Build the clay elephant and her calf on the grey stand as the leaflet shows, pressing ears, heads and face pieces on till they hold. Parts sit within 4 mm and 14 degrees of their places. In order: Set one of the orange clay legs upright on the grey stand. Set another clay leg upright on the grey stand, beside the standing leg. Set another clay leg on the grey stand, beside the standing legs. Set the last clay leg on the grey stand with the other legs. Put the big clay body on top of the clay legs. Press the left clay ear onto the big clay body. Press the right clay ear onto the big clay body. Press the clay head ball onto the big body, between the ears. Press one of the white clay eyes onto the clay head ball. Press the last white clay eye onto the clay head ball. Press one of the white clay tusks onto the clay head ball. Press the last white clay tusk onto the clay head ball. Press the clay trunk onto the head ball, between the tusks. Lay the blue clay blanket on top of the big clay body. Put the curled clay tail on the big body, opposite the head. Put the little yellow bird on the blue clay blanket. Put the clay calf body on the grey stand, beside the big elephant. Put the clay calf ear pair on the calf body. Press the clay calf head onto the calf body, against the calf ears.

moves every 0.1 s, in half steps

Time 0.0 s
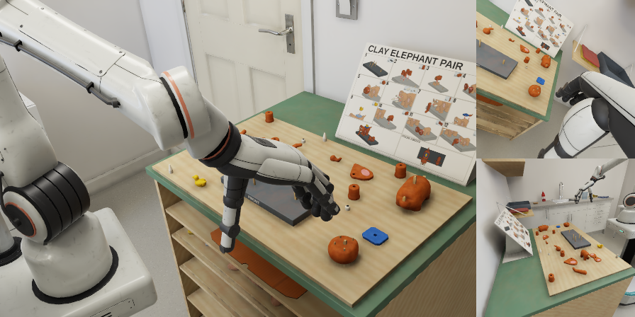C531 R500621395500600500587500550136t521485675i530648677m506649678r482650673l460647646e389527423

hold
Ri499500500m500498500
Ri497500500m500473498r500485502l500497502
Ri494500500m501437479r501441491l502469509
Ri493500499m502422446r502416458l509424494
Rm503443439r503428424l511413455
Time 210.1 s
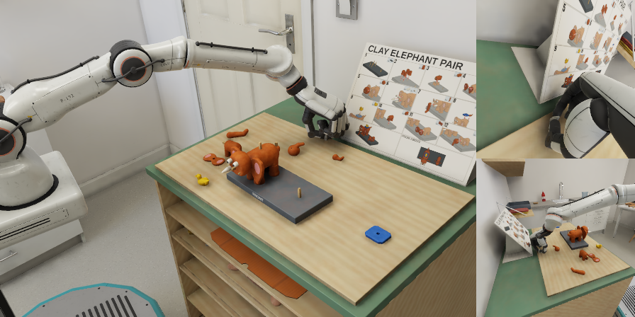C531 R549679558500600500597500474000t524552654i526579656m509562603r486557591l470556582e421591525

R497496499t501508496m500500495r500500496l501501496
R497482499t501509497m500500495r500500496l501501496
R497462499503504501500m500500496r500501496
R495440493509510505500m500500496r500501496l501501497
R490426485515518509500i501492496m500500496r500501496l500501497
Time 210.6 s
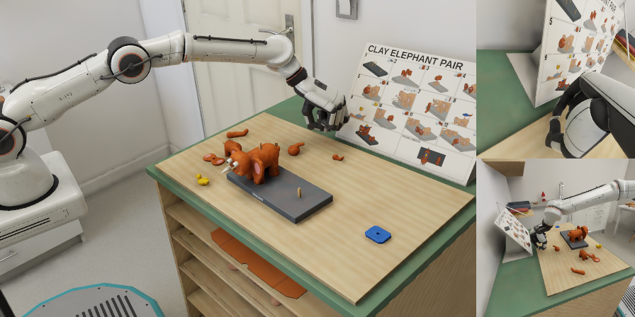C531 R548670558498600504595504469000t524552654i527579656m509562596r486558585l470557577e421588525

R481408473523526514500t501508496m500500496r500501496l500501497
R469398461530534520500m500500496r500501496l500501497
R457398446537542526500m500501496l500501497
R444406436540546529500r499501497
R435420429541548531500
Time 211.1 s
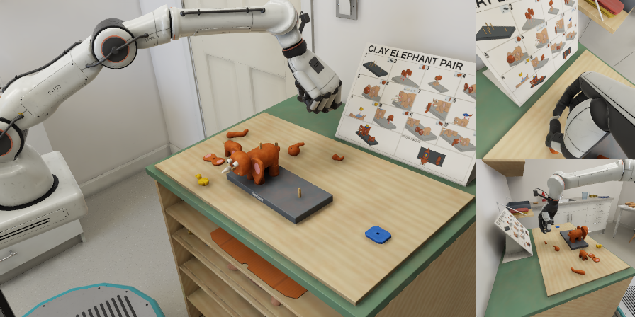C531 R538644547487591538574535443000t524552654i526579657m509563590r486559580l469559572e418574515

R431434426542548530500m500501499r499502499
R428448423542548530500
R425458422541546533500
R424468425541546533500
R424476425541546531500
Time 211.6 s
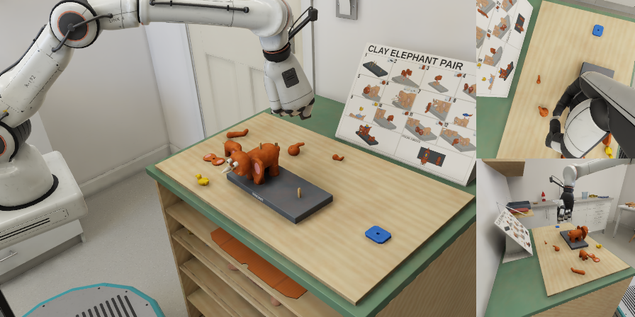C531 R519631529492565575532573440000t524552654i526579657m509564589r485561580l469559572e407555498

R420484425542548530500
R421490426542548530500
R421498428541546531500
R419504427541546531500
R417512428542546530500
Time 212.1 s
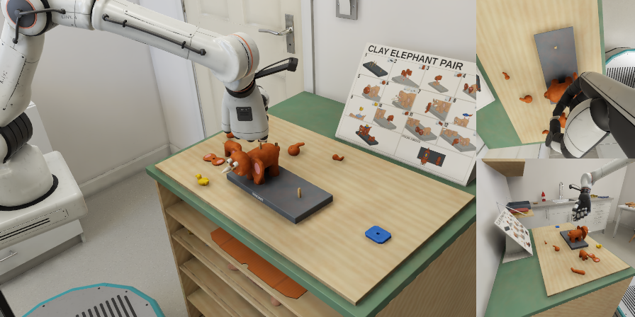C531 R500629511519533593487594469000t524552654i526579657m509564589r485561580l469559572e393543485

R416520431542546528500
R417530434542548530500
R421538437542546528500
R424554440542546528500
R431564446542546528500
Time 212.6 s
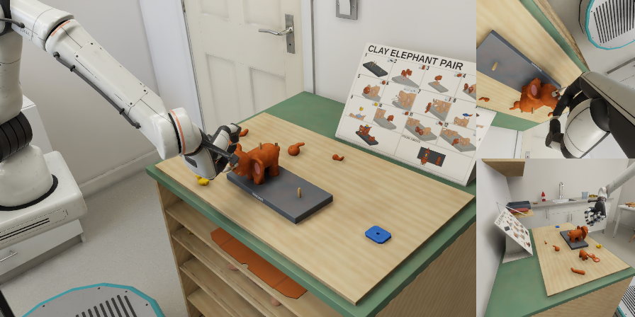C531 R481638493556507583459589520000t524552654i526579657m509564589r485561580l469559572e383538475

R442580459539544527500
R461586473533538523500
R481582490525530520500
R498566505519522514500
R508542514510512509500
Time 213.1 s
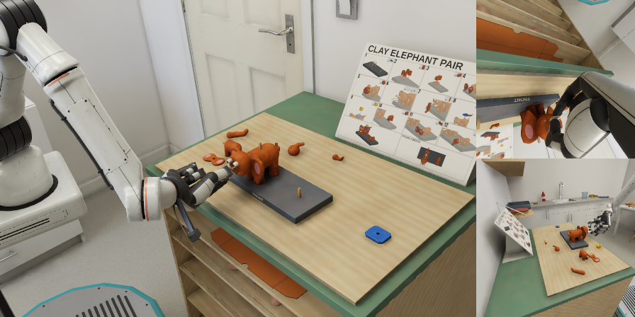C531 R476658488577499563456571555000t524552654i526579657m509564589r485561580l469559572e388546464

R513516516502504504500
R511502511499502503500
hold
hold
hold
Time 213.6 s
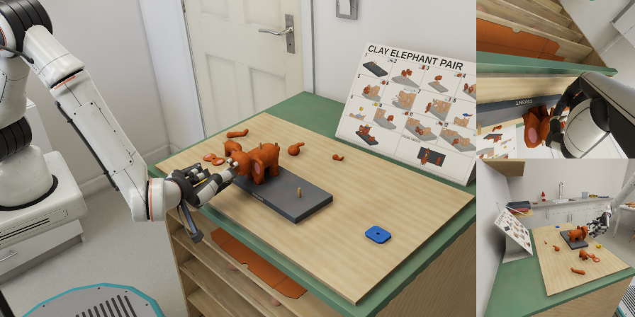C531 R478659489578500562456571556000t524552654i526579657m509564589r485561580l469559572e390547465

hold
R502498504
R505496507498498501500
R507494508
R507494508499498503500
R506496509
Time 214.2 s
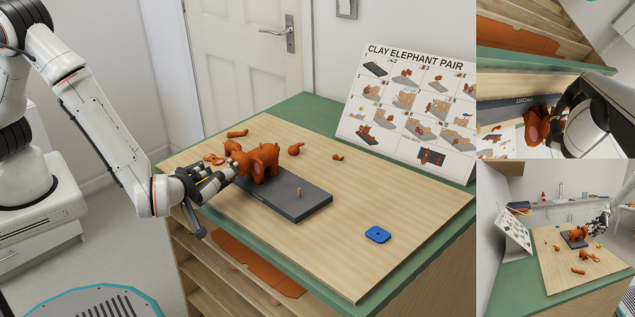C531 R480658491577501563455571554000t524552654i526579657m509564589r485561580l469559572e391547466

R506498509
R507498506
R507498506
R507498508
R506500509
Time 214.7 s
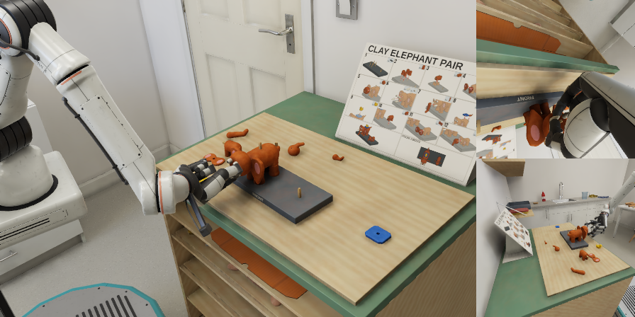C531 R482658493577502563454570554000t524552654i526579656m509564589r485561580l469559572e392547467

R498498501
hold
Rt503509496r500501499
hold
hold
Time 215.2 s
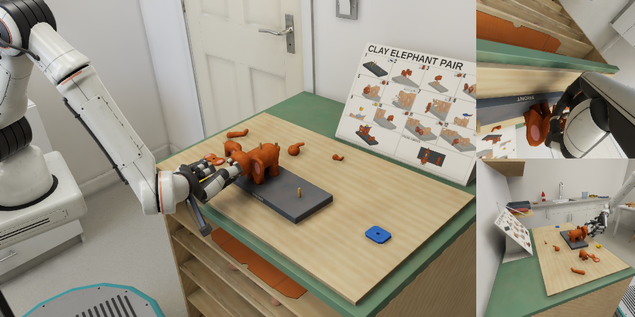C531 R482658492577502563454570554000t525552654i526579656m509564589r486561579l469559572e392547467

hold
Ri501491496
R502500504t502514494i502487494
R505500507t502514493
R508498510t502515493i503487493
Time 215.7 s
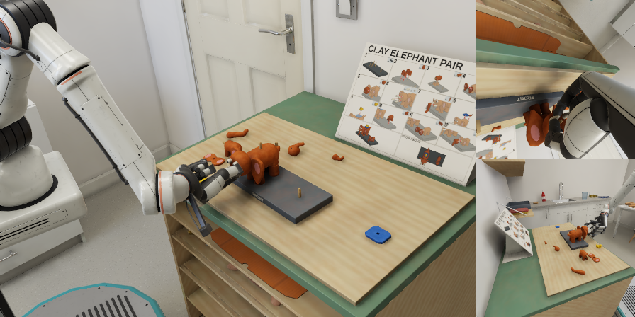C531 R482658493577502563454571554000t525552654i526579657m509564589r486561579l469559572e392547467

R511498511
R514498514
R498500501
R497500499t500515494i501486493
hold
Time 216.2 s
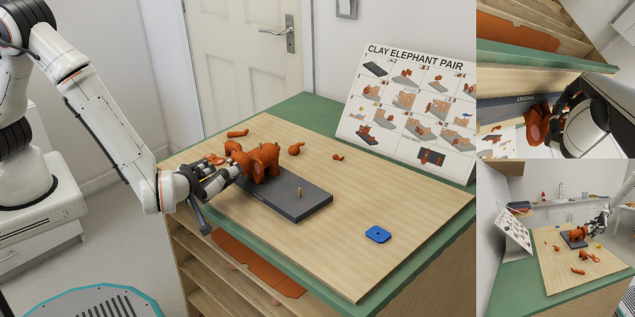C531 R482658493577502563454570554000t526552654i527579657m509564589r486561579l469559572e392547467

hold
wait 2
R498498501t501509496i502491495
R497498499500498500500t500501499i500498499
R495498498t500499500i500501500
R491498495t500498500i500502500
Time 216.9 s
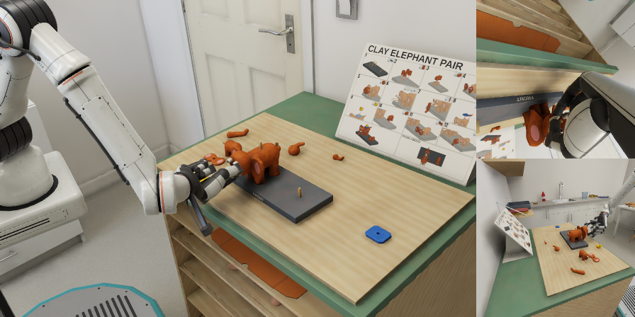C531 R482658493577502564454570554000t525552655i526580657m509564589r486561579l469559572e392547467

R488498492t500498500i500502500
R485498489t500497500i500503500
R481498486t500493500i499508500m500499505r500499502l500499502
R478498483t499489500i498512499m500499508r500499505l501497508
R475498482t500491500m500499508r500498505l500499506
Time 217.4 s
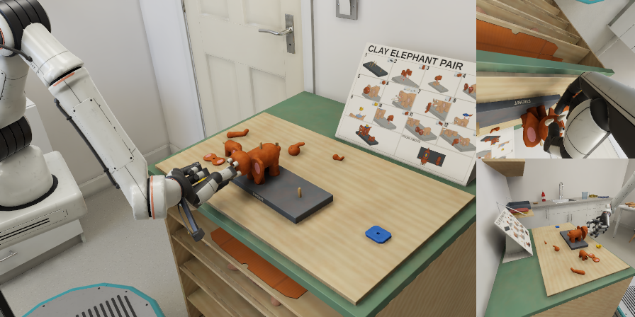C531 R477658489577502564454570554012t524543654i525590657m509562595r486560583l469557577e390546465

R474494485497498499500t500495500m500500509r500497509l501499504
R474478495487492499500m500500508r500499506l501498504
R476458514474484500500r500501505l502498504
R483450548463476500500r500500503l501498504
R491452579454470499500m500500502r500500503l501500503
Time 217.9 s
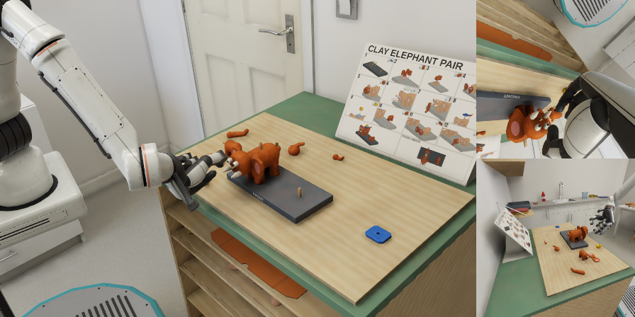C531 R471651494568516572449580531017t524540654i524594656m509562604r486558591l470555583e380538472

R501458603446466500500r500499502
R504466615442464500500r500499502
R507476614444464499500l500501501
R508482611445464498500
R511488612444464499500
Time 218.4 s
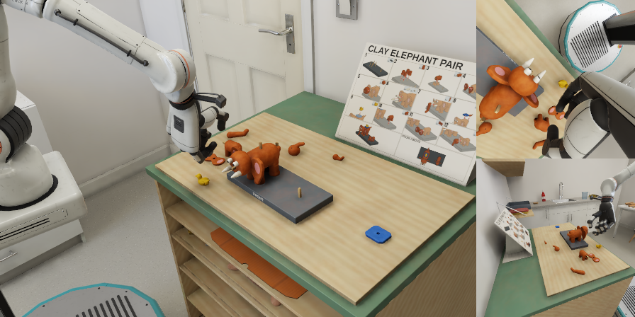C531 R471646524543555572450581468017t524540655i524594656m509562605r486557594l470556585e368530493

R511494612444464501500
R514498615446464500500
R514506615445466498500
R512514614445466498500
R511522618444464499500
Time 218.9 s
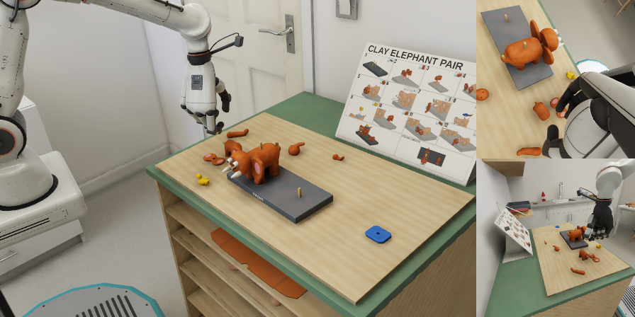C531 R473649553523587545471550418017t524540655i524594656m509562605r486557594l470556585e376534510

R511534618445464498500
R509544613447466498500
R507554597454470497500
R506562578460476497500
R504564552469480498500
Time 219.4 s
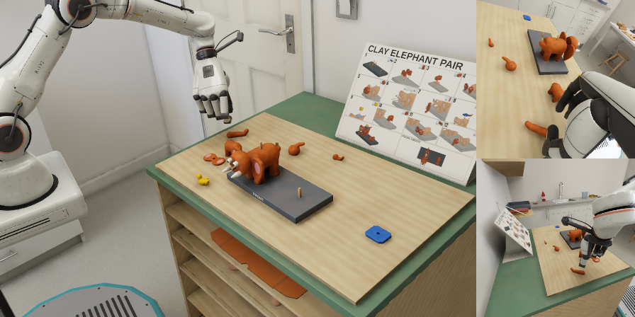C531 R476662578517598507498507400017t524540655i524594656m509562605r486557594l470556585e390555539

R503556529480486499500
R501540508489492500500
R499518498496496500500
hold
hold
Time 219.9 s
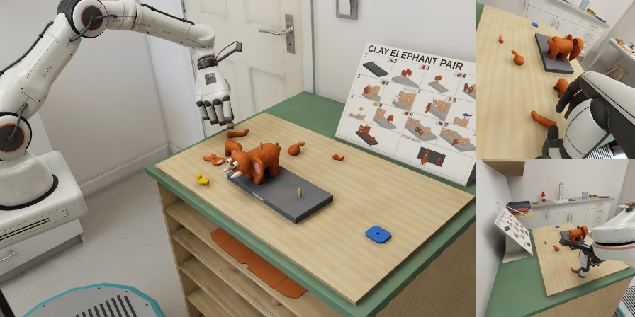C531 R476669581517599500504499400017t524540655i524594656m509562605r486557594l470556585e393563547

hold
hold
hold
R500500496
hold
R500498496
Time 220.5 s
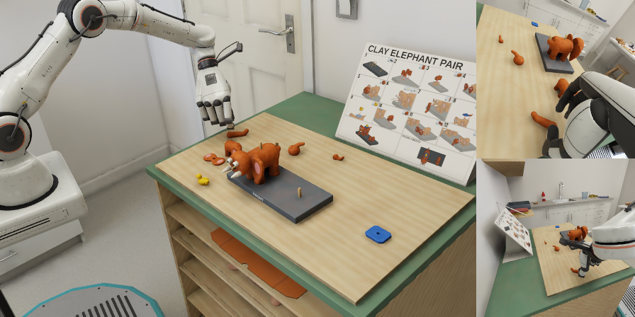C531 R476669580517599500504500400017t524540655i524594656m509562605r486557594l470556585e393563546

hold
R499498498
R501502497
R512520497
R522536495502502499500
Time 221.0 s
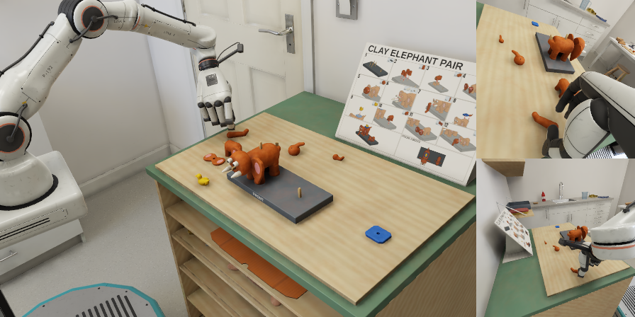C531 R477671580517599500504500400017t524540655i524594656m509562605r486557594l470556585e394565547

R517540495
R507532497
R501522497
R499514498
R499506498
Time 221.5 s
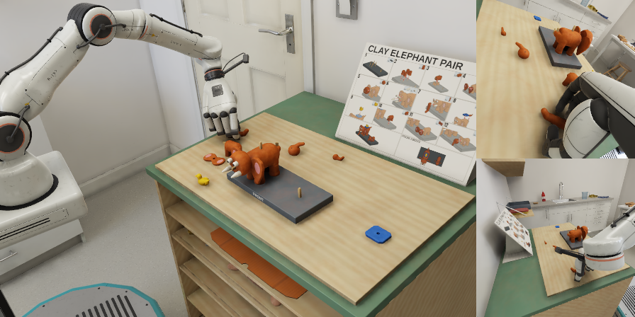C531 R480679580517599500503500400017t524540655i524594656m509562605r486557594l470556585e397570548

R499500498
hold
hold
R499498498499500498500t500502500i500497500
R497500499t500505500i501495500
hold
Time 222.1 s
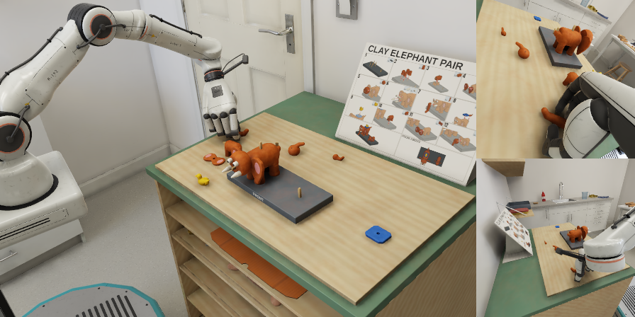C531 R480680580518598500503500400014t524542654i524592656m509562605r486557594l470556585e396570549

R499500498500502500500i501495500
R499498498i500495500
R498498496500500500500t500501500i500495500
Rt500502500i500495500
R499498498t500503500i501495500
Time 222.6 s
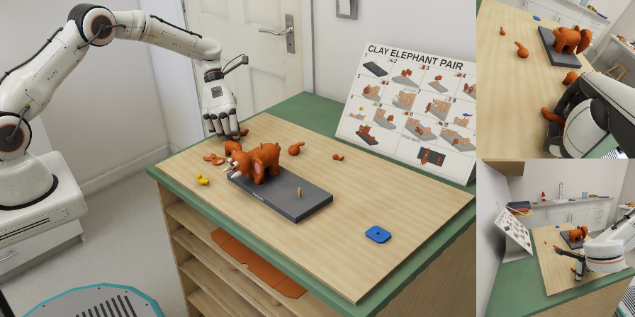C531 R480680579518598500502499400007t524545655i525585657m509562605r486557594l470556585e397570549

Rt500504500i501495500
Rt500504500i501495500
Rt500501499i500498499
R499496498t500504498i500495497m500500497r500500497l500500497
Rt501507496i501493495m500499495r500500496l501500496
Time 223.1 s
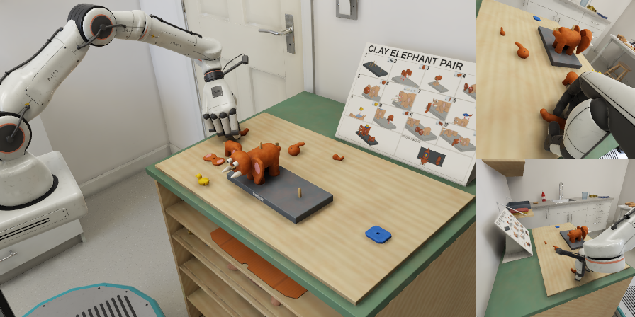C531 R480680580518598500502499400003t524547655i526581657m509562605r486557593l470556584e397570549

Rt501508496i501492495r500500496l501501496
Rt501510496i501491496m500500495r500500496l501501496
R499496498t501509497m500500495r500500496l501501496
Rr500500496
Ri502491496m500500496r500501496l500501497
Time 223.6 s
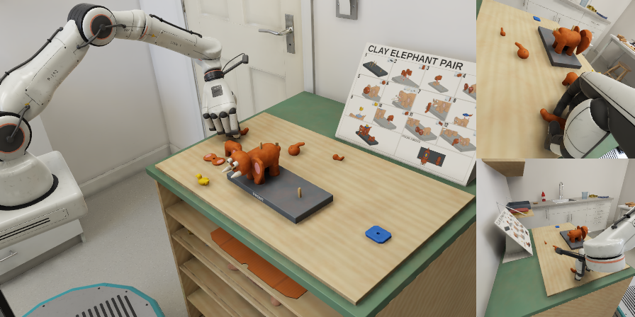C531 R480679580518598500502500400002t524548654i526581657m509562597r486557587l470557578e396570549

Rm500500496r500501496l500501497
hold
R498496496m500500496r499501496l500501497
R496482495
R494464491503504501500m500501497r499502498l500501498
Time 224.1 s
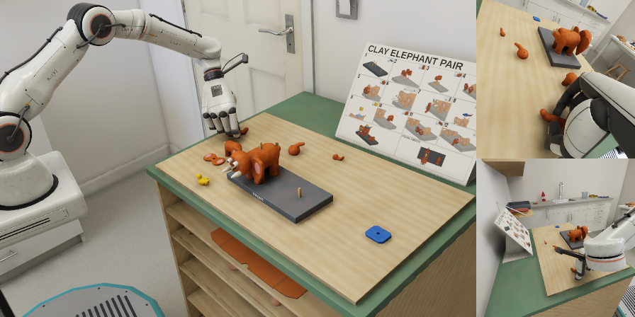C531 R479678579518598500502499400002t524548654i526580657m509562591r486558581l469559573e396569548

R483450474510514504500
R472444451520524507500m500502498r500502499
R463440424531536511500
R457438405538546515500
R459446394541550516500
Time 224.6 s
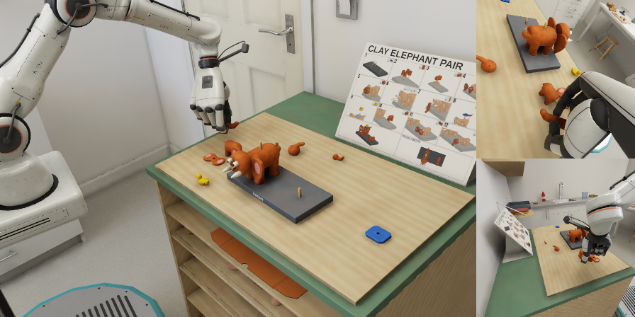C531 R472664566514597518475520405003t524548654i526580657m509564589r486560580l469559573e391550531

R460454391544552517500
R465464391544554519500
R469470392544554519500
R472478393544552519500
R474482394544554519500
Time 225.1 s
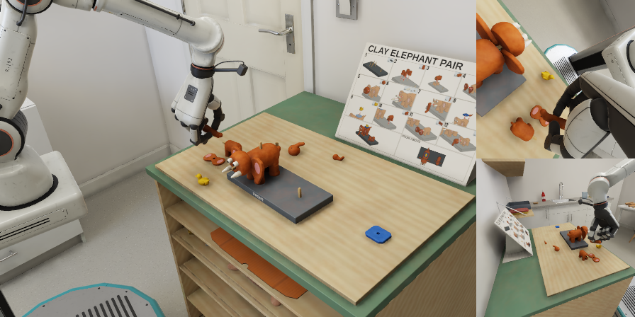C531 R463654539517585549431546444003t524548654i526580657m509564588r486560580l469559573e382536506

R477488395544554519500
R478492399544552517500
R481496400545552516500
R486500402545552516500
R490506405544552517500
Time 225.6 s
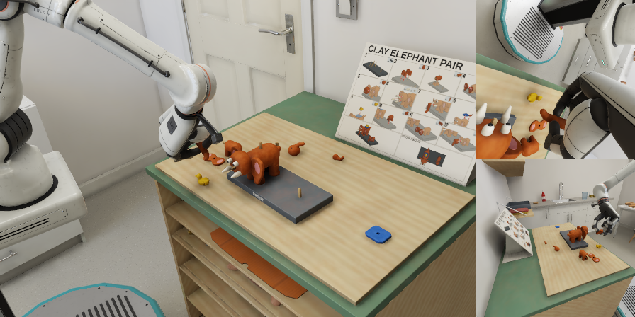C531 R459651513536564568410544506003t524548654i526580657m509564588r486560580l469559573e380535487

R494510405543552515500
R503518410543554515500
R513524419543554515500
R527534439540550514500
R540540460538546513500
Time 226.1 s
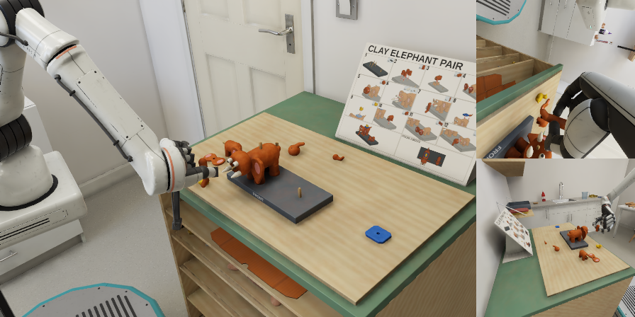C531 R463655490562543566423516562003t524548654i526580657m509564588r486560580l469559573e388544467

R546540492530538510500
R547534515522528506500
R537522526512518504500
R524508523
R512500514
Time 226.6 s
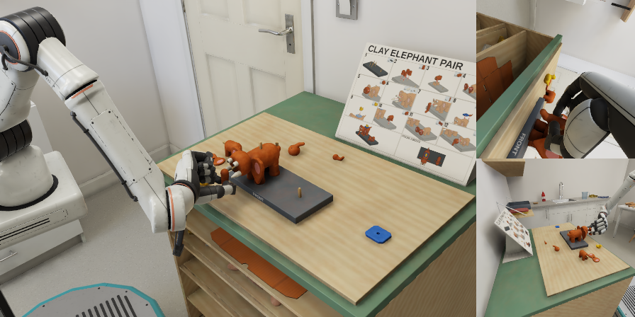C531 R475662491573536558439499579003t524548654i526580657m509564588r486560580l469559573e396553462

hold
hold
R497498503500502500500
hold
hold
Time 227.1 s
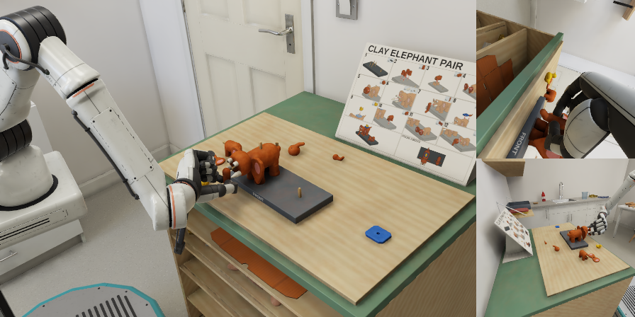C531 R476663492574536557439499580003t524548654i526580657m509564588r486560580l469559573e396553462

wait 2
R497498503
R498498505
R497498503
hold
R498498501
hold
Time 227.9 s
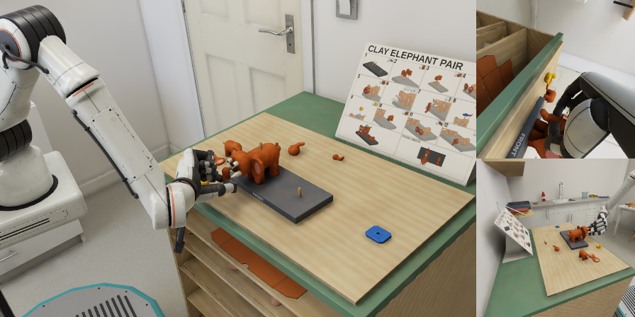C531 R475663493574536557439499579003t524548654i526580657m509564588r486560580l469559573e396552462

R499498503500498500500t503512495i502489494m500500501
R504500505501496502500t503515493i502486492
R507502508503496503500r499501499
R507502508t502516493i502485492
R504500505i503485492
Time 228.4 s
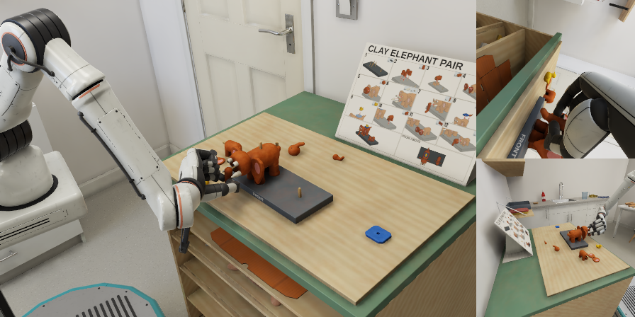C531 R477663494572537559437497578003t525548655i526580657m509564589r485561580l469559573e398554462

R502498504
R501498502
R500496500
R499494503
hold
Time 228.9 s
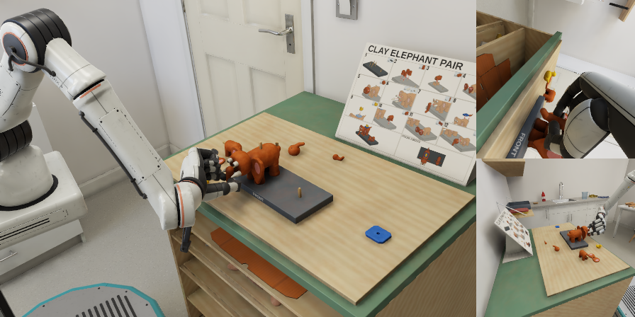C531 R477663494572536559438497578003t525548655i526580657m509564589r485561580l469559572e398554463

R497498503
R497502503
hold
R499504503
hold
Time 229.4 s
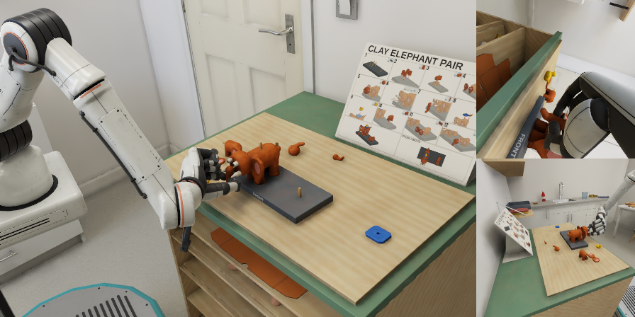C531 R477663495572536559438497578003t525548655i526580657m509564589r485561580l469559572e398554463

R500500500
R502498499
R502496499
hold
R501494502
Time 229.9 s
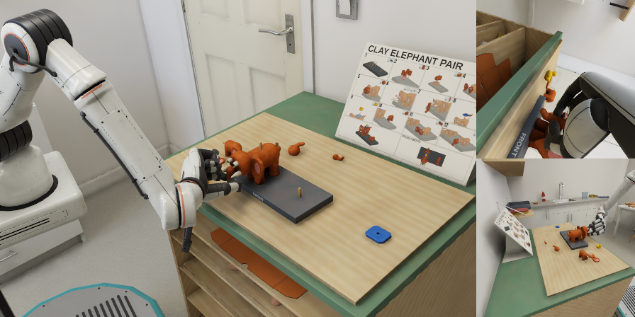C531 R478663495572536559438497578002t525548655i526580657m509564589r485561580l469559572e398555463

hold
R500496504
R498498505
R498500505
R500502504
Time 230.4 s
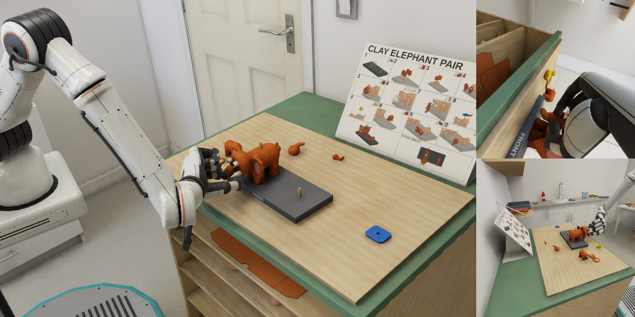C531 R478663495572536559438497578002t525549655i526580657m509564589r485561580l469559572e398554463

R499504503
R500502500
hold
R503498501
R503498503
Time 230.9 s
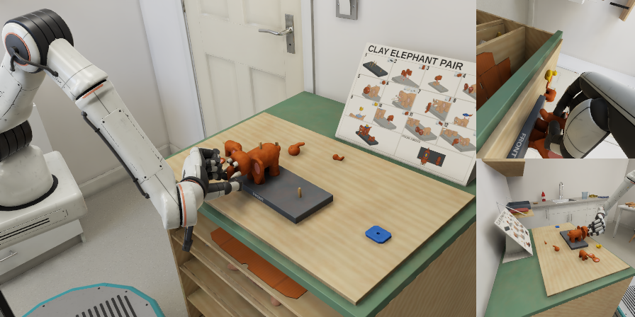C531 R478663495572536559438497578002t525549655i526580657m509564589r485561580l469559572e399555463

R504498505
R505498507
R505498507
hold
hold
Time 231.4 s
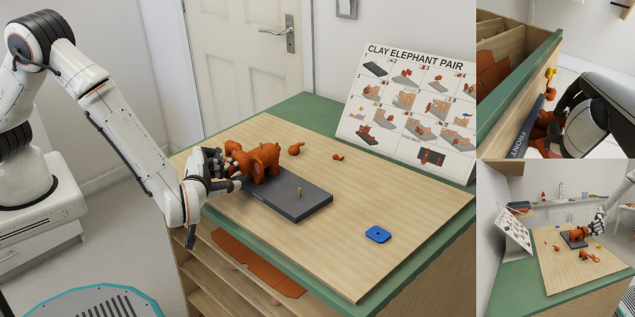C531 R480663497572536559437497578002t525549655i526580657m509564589r485561580l469559572e399555464

Rt502514494i503486493
Rt500506498i501494497
Rt500499500i499500500l500500501
Ri499501500l500500501
Rt500498500i500502500l501500500
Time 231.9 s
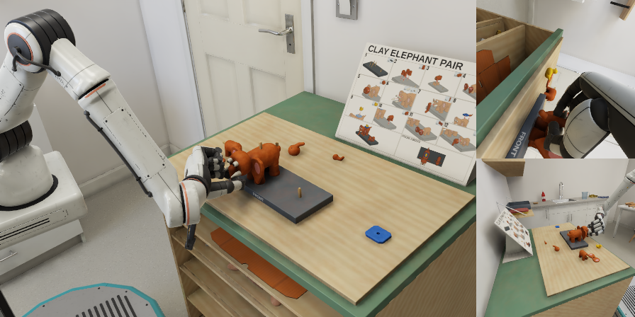C531 R480663497572536559438497578004t525547655i525582658m509564589r485561580l468559573e399555464

Rt500498500i500502500l501500500
Rt500497499i500503499
hold
hold
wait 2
R495498498r501500500l499500500
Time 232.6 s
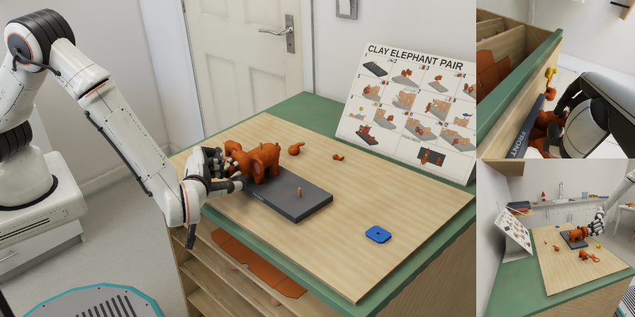C531 R480663497572536559438497578009t525544654i525585657m509564589r485561580l469559573e399555464

R491498495
R481498486m500500501
R467498477t500502500i500501500m500499507r500500505l501500502
R457486468t500503500m500497510r499498505l503496505
R458472465m500498511r500497510l502497509
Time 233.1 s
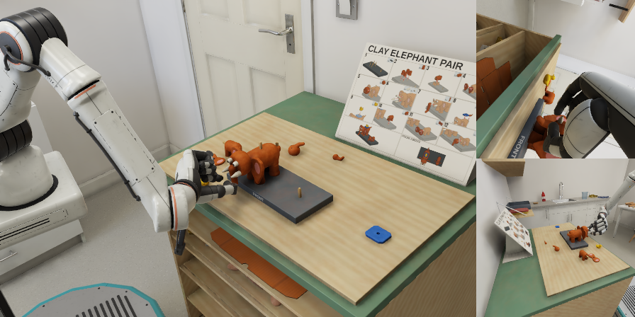C531 R473662491572536559438497578007t525545654i525586657m509562596r486560583l468558575e396553461

R469464472t499502501m499500508
R479464480m500500503r500501505
R490474491m500500503r500500503l501500503
Rm500500503r500500503
hold
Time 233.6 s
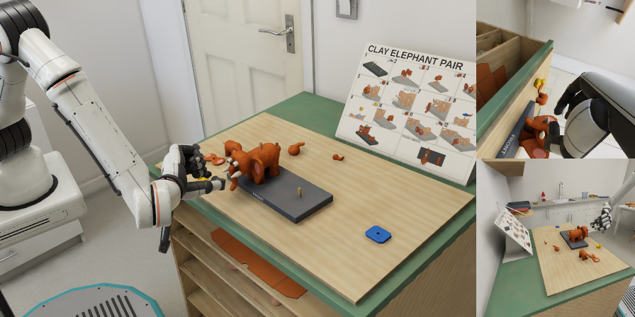C531 R469655486572537559438497578005t524547655i525586657m509561604r486558592l470556583e390548461

Rr500499502l500500501
hold
Rt510504502i499505502m500500503
Rt540523500i497532513m499502527r500497512l501499504
Rt561547487i503584505m496550568r497518554l498503531
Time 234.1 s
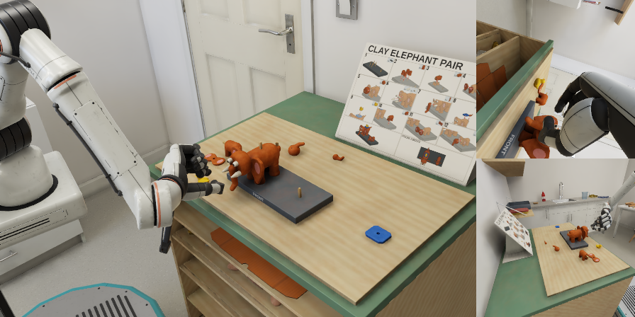C531 R469655487572536559438497578003t549558658i523605666m509561622r486555601l470555587e390549461

Rt557567468i506602483m495626556r490582575l487542561
Rt525573453i510574475m499650509r489643534l473603544
Rt492558459i511530481r493624496l476609508
Rt489532474i508510491l483572480
Rt490511493i502497504m500503497l498523484
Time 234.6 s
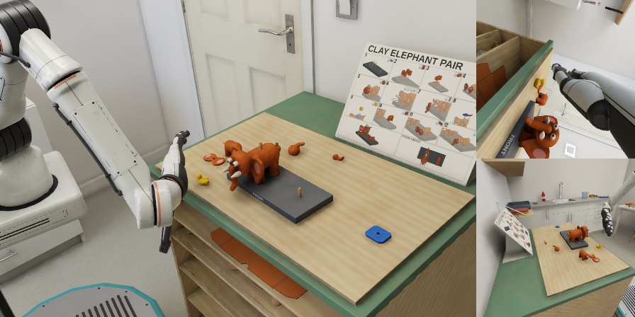C531 R469655487572537559437497578040t584645605i537697644m506715648r476698647l444667628e390549461

Rt498488509i490461528m499456526r501481513l501500500
Rt490466519i487414539m499390523r504418523l504467518
Rt475446517i491387526m502359470r508369485l516408508
Rt457436501i497411505m504396430r509386438l522394465
Rt462449495i500452495r505441432l518425443
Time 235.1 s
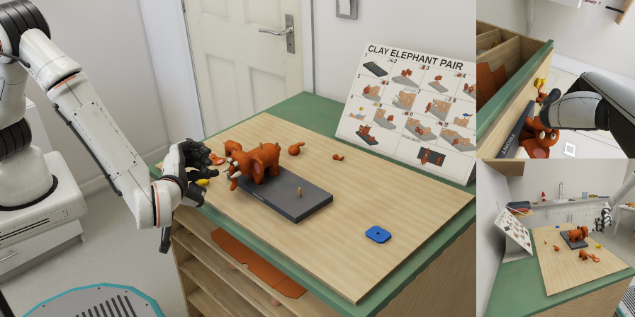C531 R469655487572536559438497578000t549584622i524576679m508564619r485560620l461562619e390549461

R498498501t476471492i501486497r502488462l511476454
Ri500498499r501498490
Rt495498496r500501493l501500493
R502500504t498498498i500498499r500501494l500501494
R505500507t496498498i500498500
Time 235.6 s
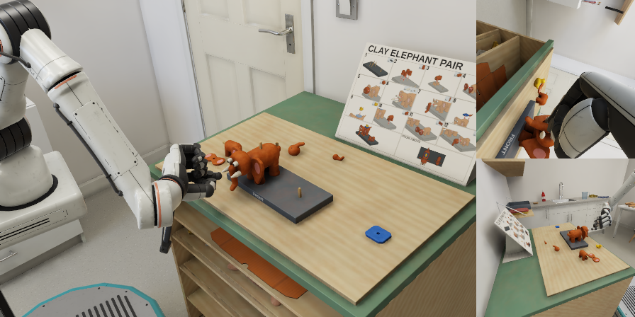C531 R469655487572536559438497578000t533564616i524568677m509562606r486557595l469555585e391549461

R507500508i500500501
R507498508
R507498508
R506500509
R506500509
